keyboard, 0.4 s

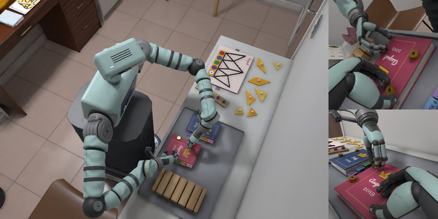R 6 1390 542, 9 71 70, 99 -1 -11, 23, tips 13 22 104, 20 57 105, 6 57 105. L 127 1387 593, -1 100 1, 64 0 77, 23, tips 13 -22 105, 20 -57 105, 6 -57 105. Base. Camera 1438, -1 87 50, 100 2 0

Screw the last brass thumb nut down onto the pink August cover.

R> z4 middle -2 -1 0 L> a1 f1 q45
